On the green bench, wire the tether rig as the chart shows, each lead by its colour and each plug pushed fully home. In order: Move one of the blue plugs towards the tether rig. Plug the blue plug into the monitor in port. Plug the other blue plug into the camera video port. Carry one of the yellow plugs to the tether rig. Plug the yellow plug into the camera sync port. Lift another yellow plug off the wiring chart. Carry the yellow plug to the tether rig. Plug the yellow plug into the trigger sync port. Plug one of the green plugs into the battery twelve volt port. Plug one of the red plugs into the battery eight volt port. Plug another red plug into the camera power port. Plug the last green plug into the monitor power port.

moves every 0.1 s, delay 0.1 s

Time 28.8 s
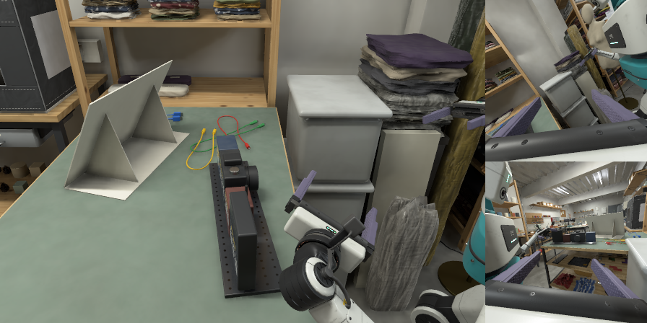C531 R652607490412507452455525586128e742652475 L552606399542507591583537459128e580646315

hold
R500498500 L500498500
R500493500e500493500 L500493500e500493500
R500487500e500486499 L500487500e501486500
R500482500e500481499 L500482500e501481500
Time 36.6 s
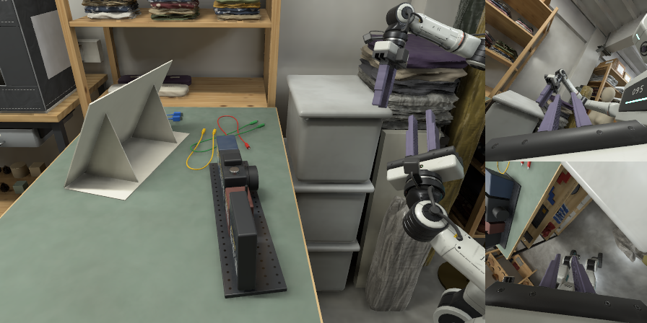C531 R604599503483591462578536552029e687563524 L602579435527461588569444454026e631623320

R512497539512519489500e502475500
R512495538511518491500e501476500
R512495535510517492500e504478499
R512494531509515493500e502482499
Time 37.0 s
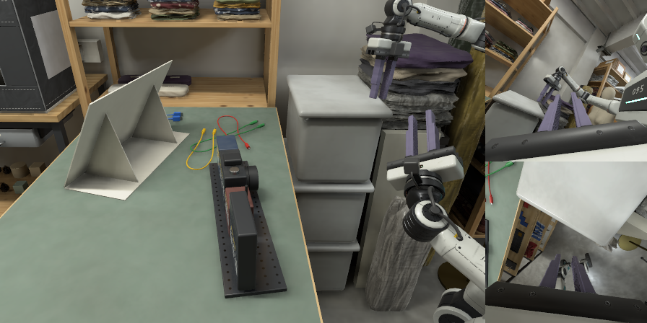C531 R609598520491598482594514530029e687551524 L601579435527461588569444454026e632623321

R512493527509513495500e503485499
R511493523507511496500e502487499 L501500500
R509494518506509497500e502490499
R506495513504507498500e502492499
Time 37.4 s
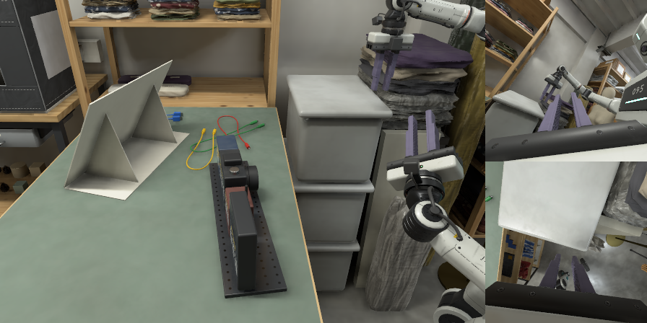C531 R615595532498600495599503511029e689544524 L602579435527461588569444454026e632623321

R505497508503504498500e501495499
R502498504e500497499
R500500501
R500500500500500500500
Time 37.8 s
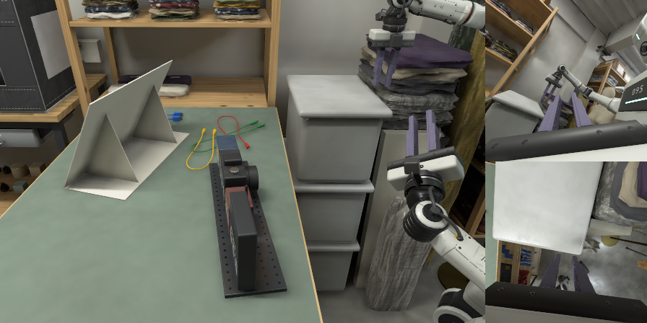C531 R617594536500600500600500504029e689542524 L602579435527461588569444454026e632623321

R500500500
hold
B504500501
B515500502
B530500504
B544500506
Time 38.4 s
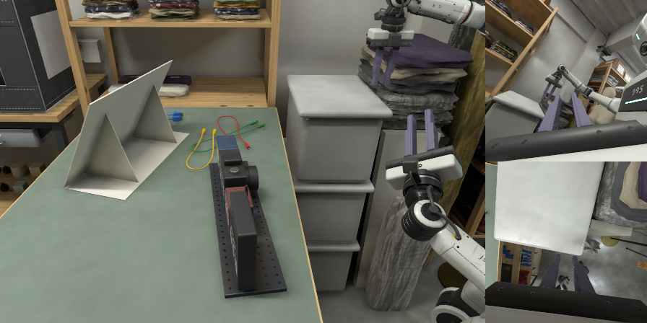C531 R615593537500600500600500505029e687542525 L600578436527461588569444454026e630623322

B552500508
B555501509
B552501508
B544500506
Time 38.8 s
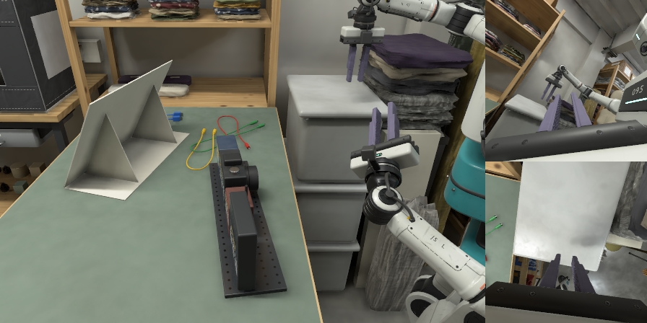C531 R595594550500600500600500507029e667542539 L582579449524461589570444456026e615623335

B531500505
B516500503
hold
B499500500
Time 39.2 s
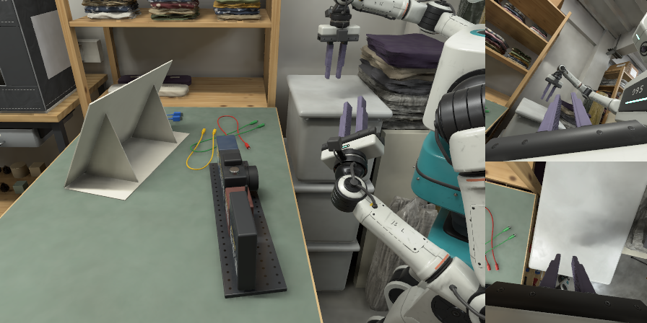C531 R581594559501600500600499508029e654542549 L570579457523461589570443457026e605623344

B500500500
B503500500
B505500500
B506500501
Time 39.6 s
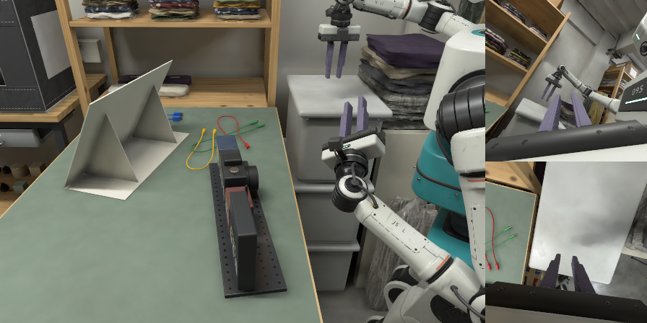C531 R581594559500600500600500508029e654542549 L570579457523461589571444457026e605623344

B507500501
B507500501
B508500501
B508500501
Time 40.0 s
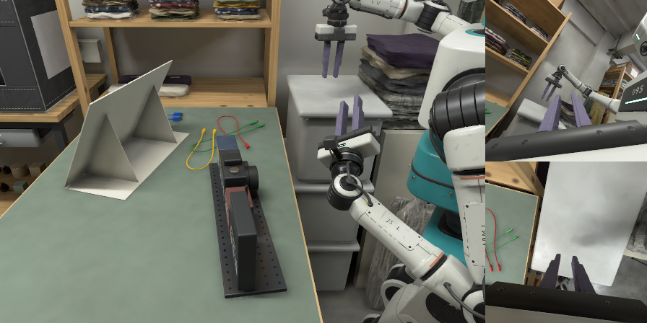C531 R579594560500600500600500509029e651542551 L568579458523461589571444457026e603623346

B509500502
B510500502
B510500501
B510500501
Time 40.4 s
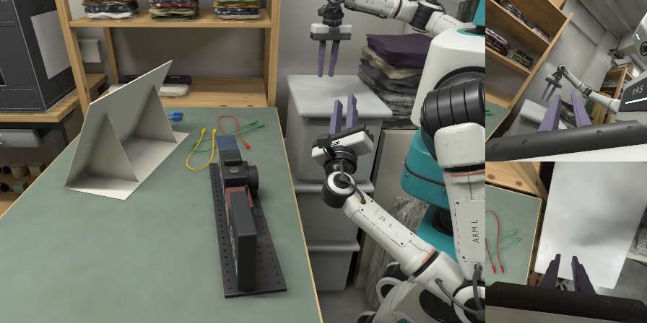C531 R575594562500600500600500509029e647542553 L565579460522461589571444458026e600623348

B510500502
B510500502
B511500501
B511500501
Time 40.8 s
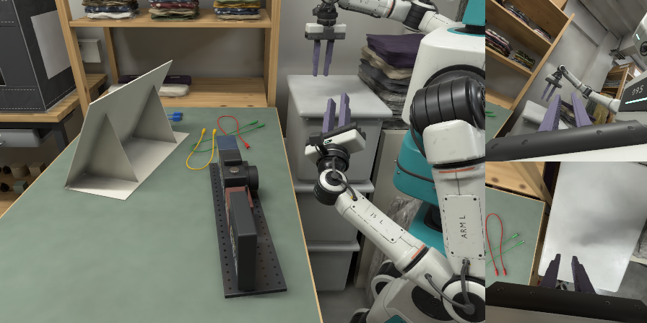C531 R571594565500600500600500510029e643542556 L561579463522461589571444458026e597623350

B510500502
B510500502
B510500502
B509500501
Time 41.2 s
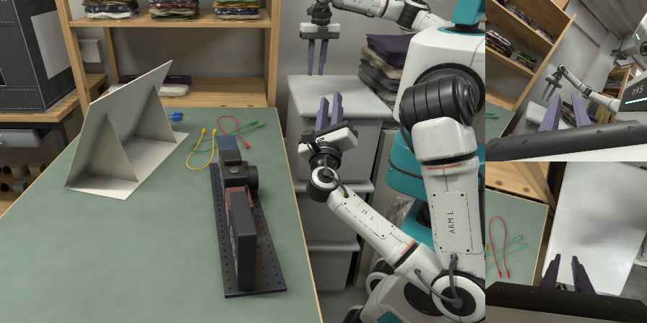C531 R566594567500600500599500510029e639542559 L557579465522461590571444458026e594623353

B509500501
B508500501
B507500501
B506500501
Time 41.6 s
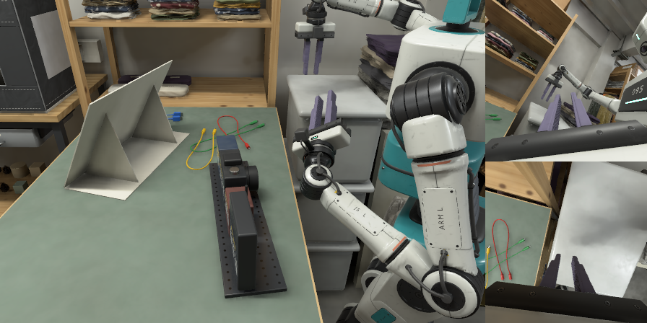C531 R563594570500600500599500510029e636542561 L554579468521461590571444459026e591623355

B506500501
B505500501
B504500501
B503500500
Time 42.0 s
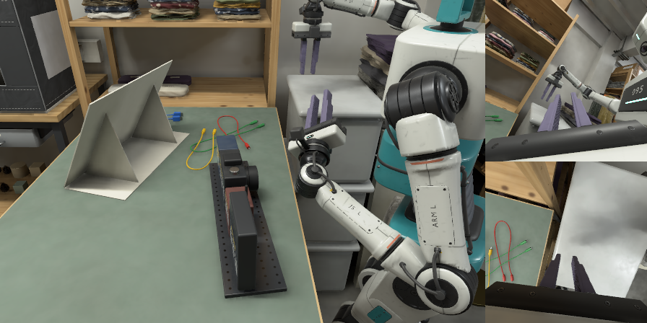C531 R560594571500600500599500511029e633542563 L552579469521461590572444459026e589623357

hold
hold
B501500501
hold
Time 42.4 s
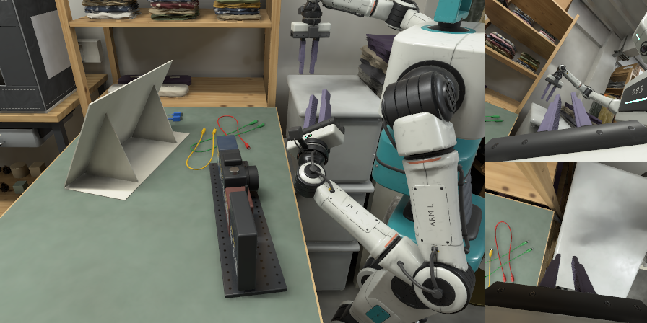C531 R560594571500600500599500511029e632542563 L551579469521461590572444459026e588623357

B502500500
B503500500
B504500501
B504500501
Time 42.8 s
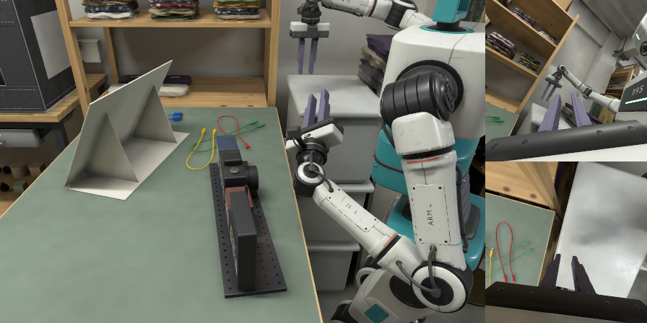C531 R559594572500600500599500511029e632542564 L550579470521461590572444459026e588623358

B505500500
B505500500
B505500501
B505500501
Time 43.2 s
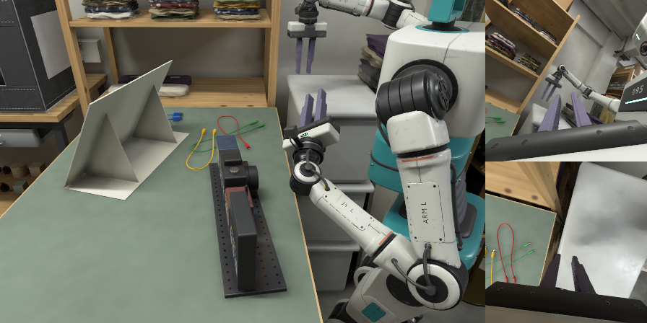C531 R557594573500600500599500511029e630542565 L548579471521461590572444459026e586623359

B504500501
B504500501
B503500500
B502500500
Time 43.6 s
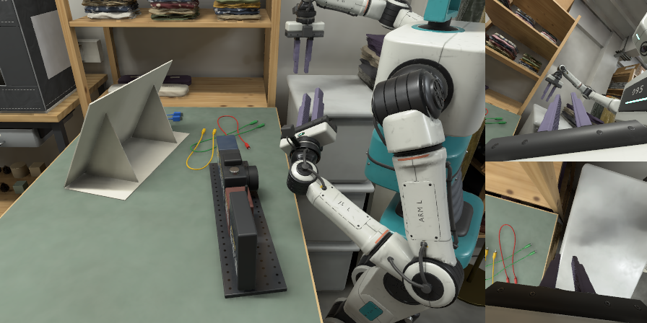C531 R555594574500600500599500511029e628542566 L547579472521461590572444459026e585623360

B501500500
B501500501
B501500505
B500500512
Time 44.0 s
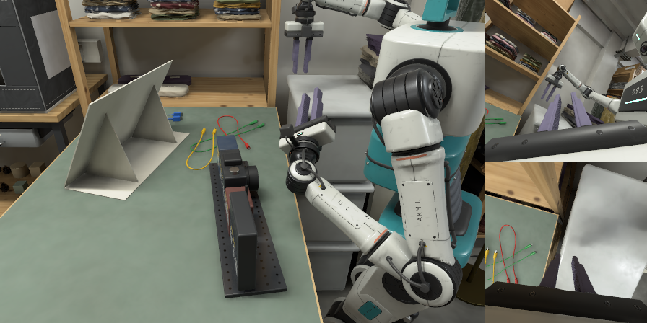C531 R554594574500600500599500512029e627542567 L546579472520461590572444459026e584623360

B500500522
R500500499 L500500499 B500500531
R499500499 B500500539
B500500547
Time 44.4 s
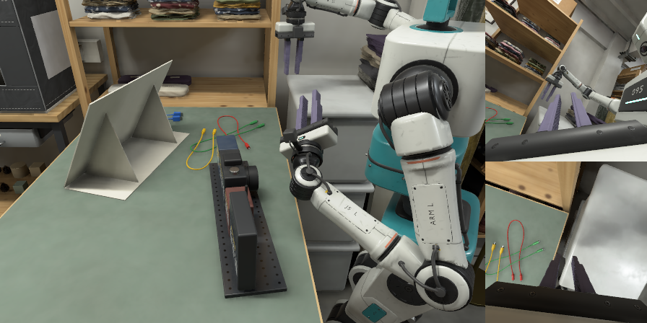C531 R544594569500600500598500519029e619542567 L544579467513461591575444465026e589623359

B500500554
R499500500 B500500561
L499500499 B500500566
B500500571
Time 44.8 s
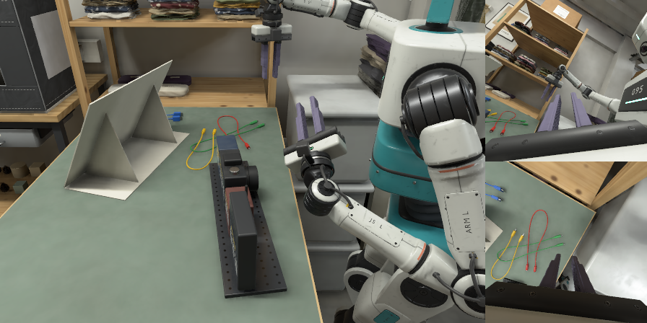C531 R521594554500600500593500536029e597542566 L540579454498461592580444478026e602623355

R500500499 B500500575
B500500578
B500500580
B500500580
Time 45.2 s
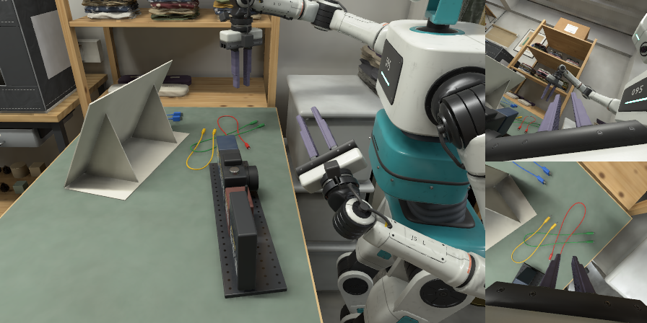C531 R497594529500600500583500556029e568542558 L537579435476461589583444497026e621623354

B500500580
B500500579
B500500577
B500500573
